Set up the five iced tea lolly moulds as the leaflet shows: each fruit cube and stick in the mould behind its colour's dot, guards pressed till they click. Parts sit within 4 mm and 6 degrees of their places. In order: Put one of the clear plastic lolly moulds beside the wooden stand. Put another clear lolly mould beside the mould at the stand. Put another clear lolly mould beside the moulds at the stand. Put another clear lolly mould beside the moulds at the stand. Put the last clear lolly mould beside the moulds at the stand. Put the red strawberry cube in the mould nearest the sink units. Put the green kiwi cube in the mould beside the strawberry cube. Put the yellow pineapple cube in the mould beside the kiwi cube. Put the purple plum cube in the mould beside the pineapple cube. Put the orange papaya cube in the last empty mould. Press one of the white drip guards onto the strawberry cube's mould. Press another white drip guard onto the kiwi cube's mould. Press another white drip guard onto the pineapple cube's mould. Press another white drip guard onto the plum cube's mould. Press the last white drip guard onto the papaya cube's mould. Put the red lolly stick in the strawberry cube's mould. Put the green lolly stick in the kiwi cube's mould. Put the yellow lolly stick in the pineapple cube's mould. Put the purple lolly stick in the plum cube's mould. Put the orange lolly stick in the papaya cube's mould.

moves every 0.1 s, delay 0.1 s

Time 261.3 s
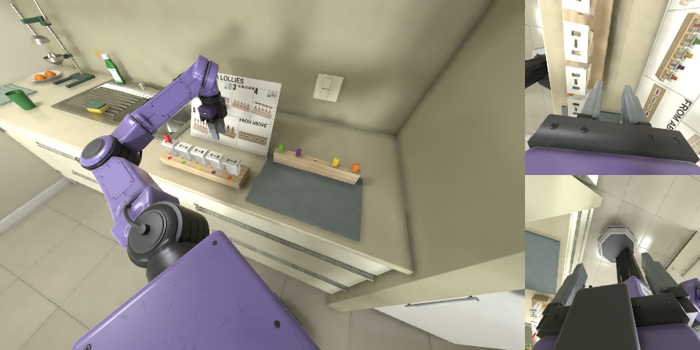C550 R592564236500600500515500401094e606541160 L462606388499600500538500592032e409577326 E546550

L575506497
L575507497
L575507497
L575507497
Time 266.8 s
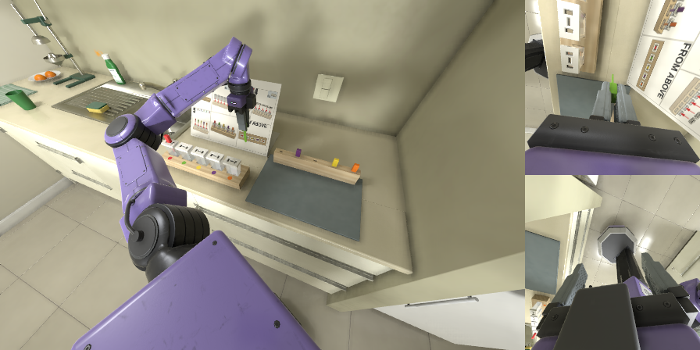C550 R592564236500600500515500401094e606541159 L482595385501600501538499593012e421569337 E546550

L429499498
L429499498
L429498498e471509470
L429498498e471499467
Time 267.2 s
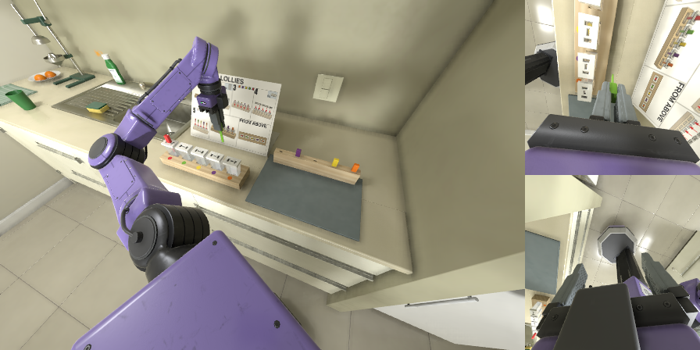C550 R592564236500600500515500401094e606541159 L460595384501600500538499593012e411577329 E546550

Re500500501 L428497498e472490465
Re500500501 L428496498e475486465
L433498498e480487467
L440502498e483492473
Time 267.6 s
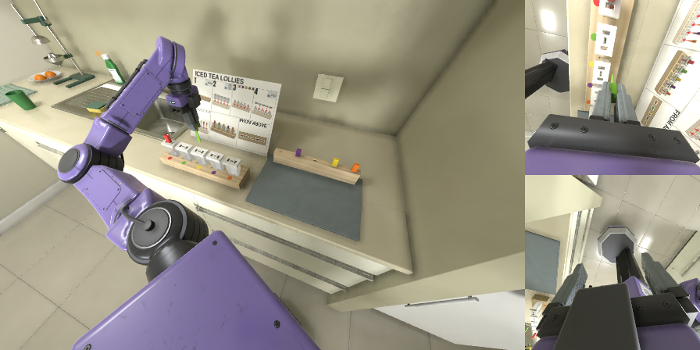C550 R592564236500600500515500401094e606541160 L438594384501600500538500593012e402576318 E546550

L457507498e488498480
L473511499e492502486
L487509500
hold
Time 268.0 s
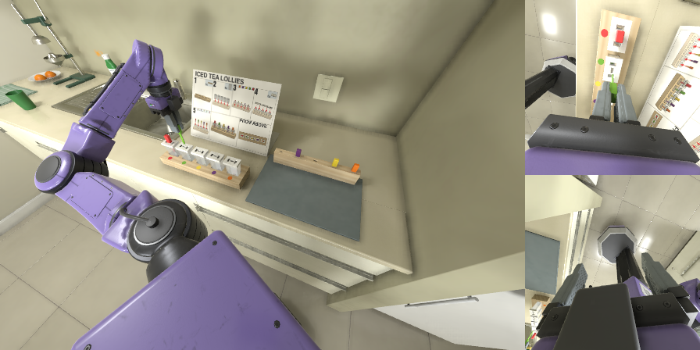C550 R592564236500600500515500401094e606541160 L424596383500600500538500593012e398574311 E546550

L498502500
hold
hold
hold
L500504500
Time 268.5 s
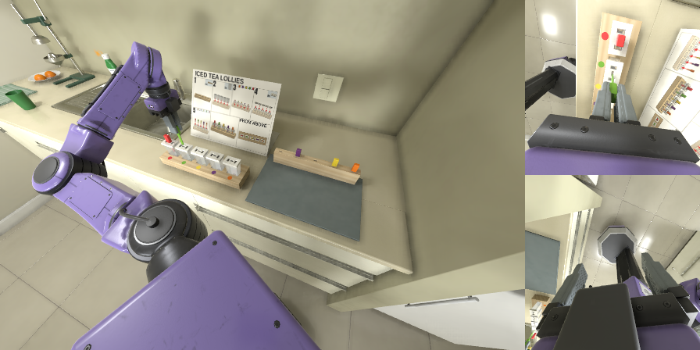C550 R592564236500600500515500401094e606541160 L423597383500600500538500593012e397575310 E546550

L500507500
L500511500
L500513500
L500520499
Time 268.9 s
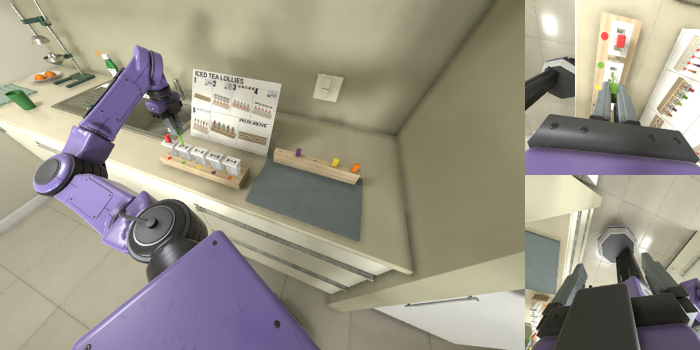C550 R592564236500600500515500401094e606541160 L423599383500600500538500593012e397575310 E546550

L500525500
L500529500
L500528500
L500523500
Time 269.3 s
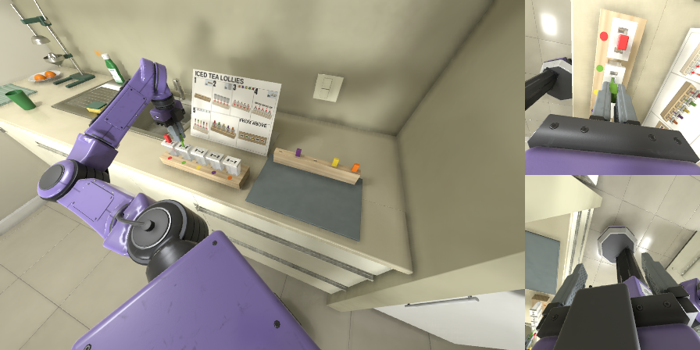C550 R592564236500600500515500401094e606541160 L423607383500600500538500593012e397579309 E546550

L500517500
L500510499
hold
hold
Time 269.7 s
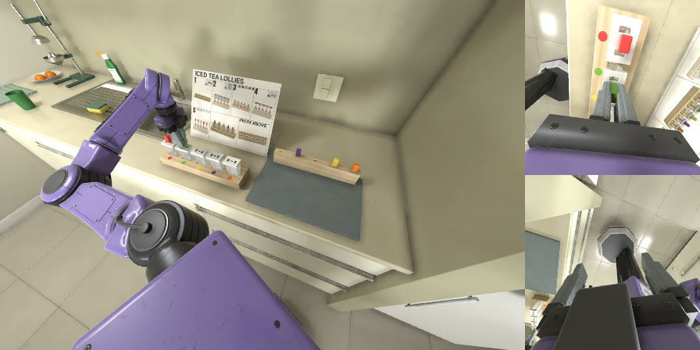C550 R592564236500600500515500401094e606541160 L423612383500600500537500593012e397582307 E546550

hold
hold
L500501500500501500520
hold
hold
